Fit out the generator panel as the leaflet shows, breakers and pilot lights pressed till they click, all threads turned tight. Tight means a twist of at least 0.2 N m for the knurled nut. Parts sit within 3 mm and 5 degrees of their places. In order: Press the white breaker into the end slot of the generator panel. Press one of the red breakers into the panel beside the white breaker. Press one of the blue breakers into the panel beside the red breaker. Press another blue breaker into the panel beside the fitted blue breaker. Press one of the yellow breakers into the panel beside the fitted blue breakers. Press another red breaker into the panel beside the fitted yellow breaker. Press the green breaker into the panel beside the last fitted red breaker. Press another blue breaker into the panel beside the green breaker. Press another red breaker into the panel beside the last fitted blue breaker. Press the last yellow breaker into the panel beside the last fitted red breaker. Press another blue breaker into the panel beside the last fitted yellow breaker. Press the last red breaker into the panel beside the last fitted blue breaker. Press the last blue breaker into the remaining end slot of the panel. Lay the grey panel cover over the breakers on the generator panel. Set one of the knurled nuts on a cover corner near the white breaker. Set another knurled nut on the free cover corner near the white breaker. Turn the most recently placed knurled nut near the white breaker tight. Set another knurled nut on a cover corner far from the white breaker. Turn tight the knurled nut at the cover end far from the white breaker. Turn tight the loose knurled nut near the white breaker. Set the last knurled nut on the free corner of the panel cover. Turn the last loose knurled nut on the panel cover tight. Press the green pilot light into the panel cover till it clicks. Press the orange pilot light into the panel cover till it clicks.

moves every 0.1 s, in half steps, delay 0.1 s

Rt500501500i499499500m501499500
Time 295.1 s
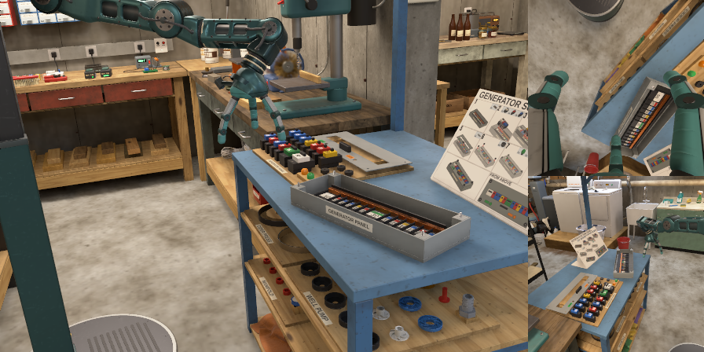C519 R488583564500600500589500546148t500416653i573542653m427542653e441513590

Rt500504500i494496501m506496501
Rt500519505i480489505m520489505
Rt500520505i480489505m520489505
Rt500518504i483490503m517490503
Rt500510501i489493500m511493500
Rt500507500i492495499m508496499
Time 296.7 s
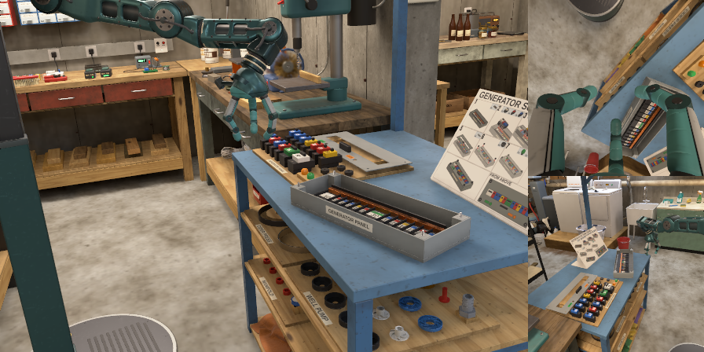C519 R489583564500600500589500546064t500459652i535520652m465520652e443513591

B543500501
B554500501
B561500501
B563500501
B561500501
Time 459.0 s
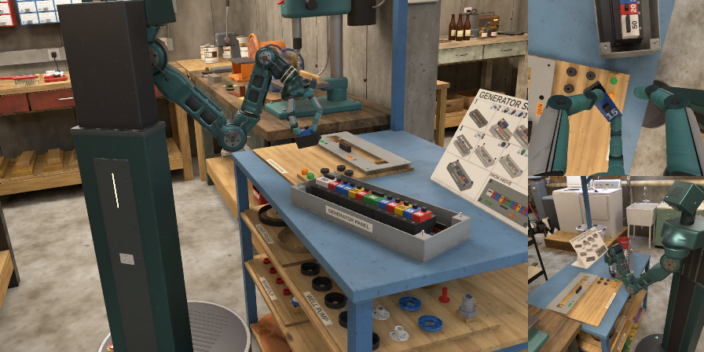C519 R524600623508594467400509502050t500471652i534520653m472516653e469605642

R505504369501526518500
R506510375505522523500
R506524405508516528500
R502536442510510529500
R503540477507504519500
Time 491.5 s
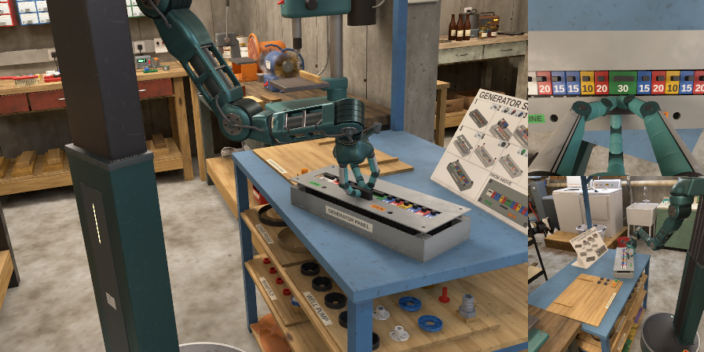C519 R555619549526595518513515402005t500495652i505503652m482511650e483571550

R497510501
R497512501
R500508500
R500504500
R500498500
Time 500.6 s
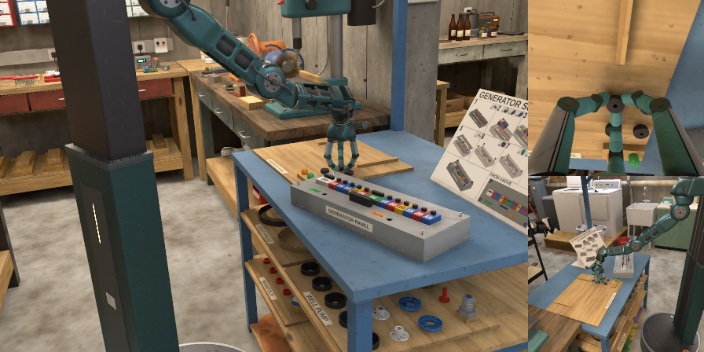C519 R554635645500600500491500400020t500481652i515509652m484509651e497555599

R498452499e497460498
R498444499e495462497
R498448499e497460498
R500454500e500456500
R500456500e502456501
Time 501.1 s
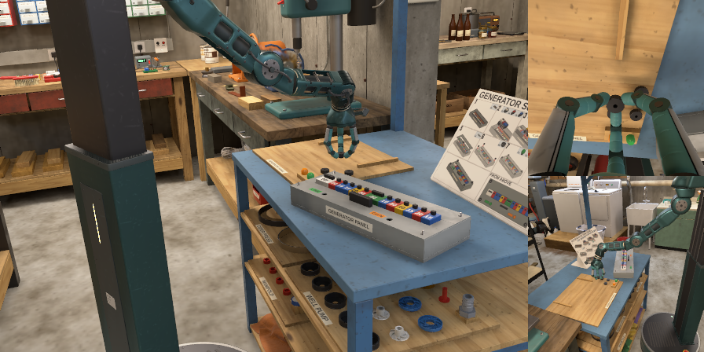C519 R554623644500600500491500400020t500481652i515509652m484509651e497545598

R502460501e502454501
R500472500e507450504
Re505470503
hold
hold
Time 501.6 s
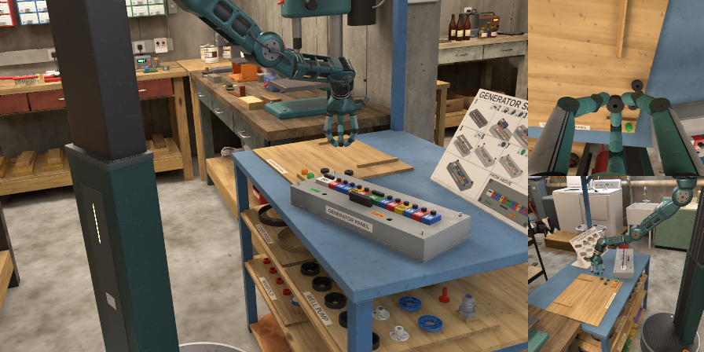C519 R554616644500600500491500400020t500481652i515509652m484509651e497536599

hold
hold
R488498481500496500500
R474496458501492498500
R454494430501486498500
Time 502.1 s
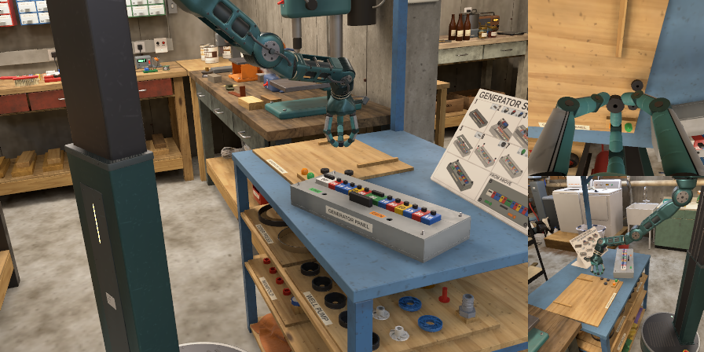C519 R553616642500600500493500400020t500481652i515509652m484509651e493542595

R440490410502480497500
R430490392502472497500
R425490384501466498500
R424490379499462497500
R424492379498460496500
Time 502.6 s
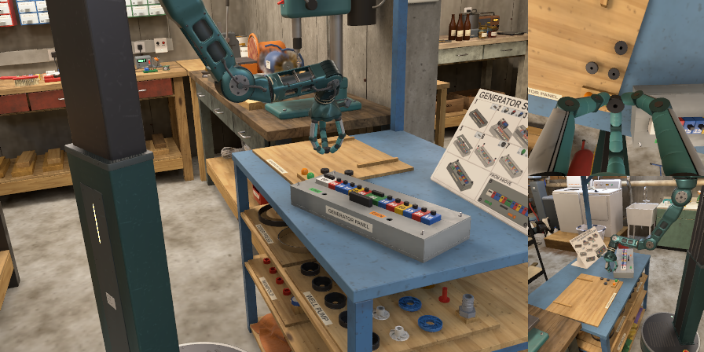C519 R536613617503600502516502401020t500481652i515509652m484509651e472558578

R422494378498462496500
R425498381497466498500
R442510403496476502500
R467526435496486507500
R483534466495492509500
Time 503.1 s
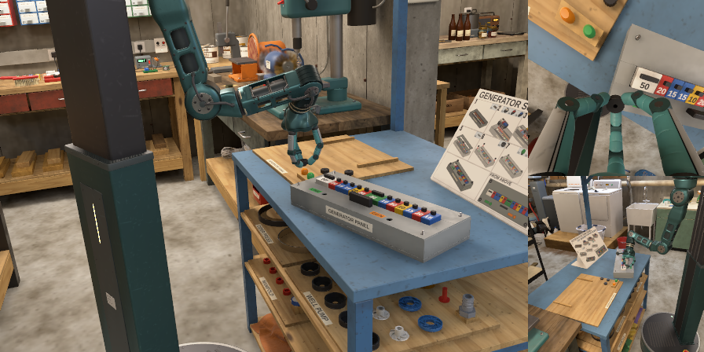C519 R519613588506600502542500409020t500481652i515509652m484509651e458562570

R489532487495494511500
R493520496
hold
hold
hold
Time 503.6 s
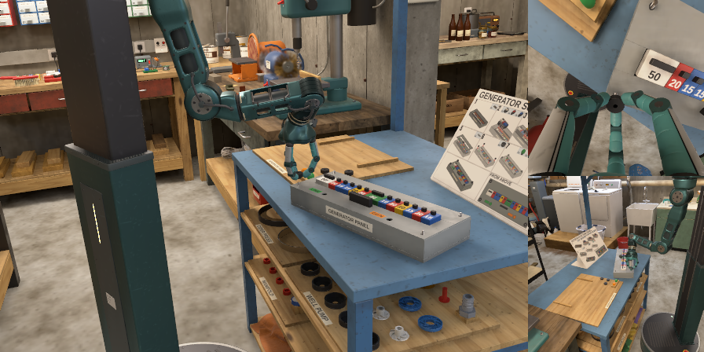C519 R517619585500600500546501411020t500481652i515509652m484509651e459562570

R500508500
R500516500498500499500
R498518499
R497516501
R499514502
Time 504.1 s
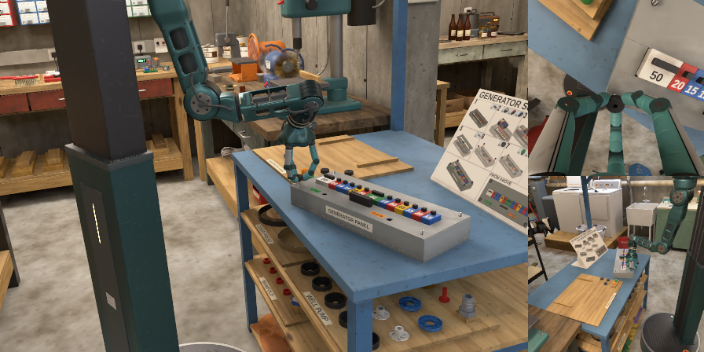C519 R516622585500600500545500411020t500481652i515509652m484509651e458562570

R500512500
R498508499
hold
hold
R498502499499518502500
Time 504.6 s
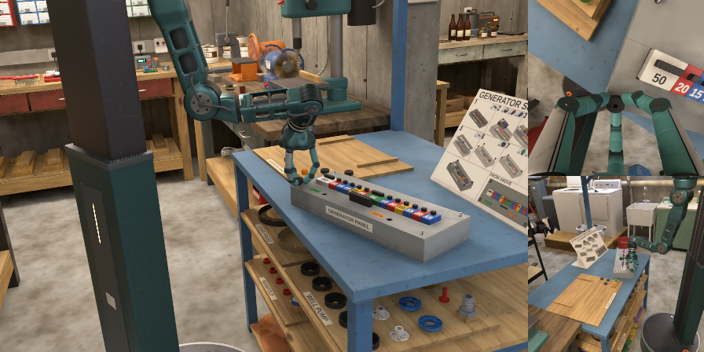C519 R517624585501600500546500411020t500481652i516509652m484509651e459562570

R498502499499538502500
R497502498500570500500
R497502498500596500500
R496502500500610500500
R496502500500614500500
